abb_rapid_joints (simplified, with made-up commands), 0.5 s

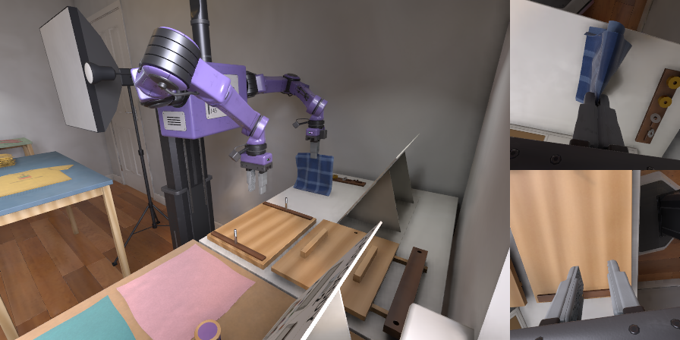R joints 104 34 54 131 -79 -72 29, 321 -95 918, 0 0 -100, -100 7 0, 32. L joints 101 76 62 127 -73 -88 72, 387 288 944, 0 -1 -100, 8 100 -1, 4. Torso joints 831. Base. Camera 721 -742 1239, -50 80 -32, 85 52 -3
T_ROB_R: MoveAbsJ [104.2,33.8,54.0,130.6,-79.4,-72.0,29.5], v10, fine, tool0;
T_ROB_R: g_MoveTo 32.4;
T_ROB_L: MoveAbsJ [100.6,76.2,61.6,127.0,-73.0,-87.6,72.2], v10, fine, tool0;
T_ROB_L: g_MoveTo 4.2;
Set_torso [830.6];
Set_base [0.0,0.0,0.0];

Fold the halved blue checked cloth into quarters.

T_ROB_R: MoveAbsJ [104.5,33.8,54.1,130.8,-79.0,-72.2,29.4], v10, fine, tool0;
T_ROB_L: MoveAbsJ [92.8,54.5,61.2,123.2,-81.2,-79.2,88.9], v300, fine, tool0;
T_ROB_L: g_MoveTo 3.6;
Set_torso [828.7];
